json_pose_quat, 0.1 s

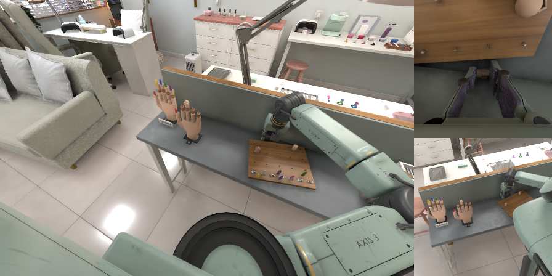R 788 -78 25, 29 3 -96, -9 100 0, 27. Base. Camera 229 28 565, 62 23 -75, 35 -93 0
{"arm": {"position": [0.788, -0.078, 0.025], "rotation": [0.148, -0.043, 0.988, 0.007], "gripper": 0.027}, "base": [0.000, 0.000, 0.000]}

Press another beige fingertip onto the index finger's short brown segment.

{"arm": {"position": [0.787, -0.077, 0.028], "rotation": [0.147, -0.043, 0.988, 0.007], "gripper": 0.025}}
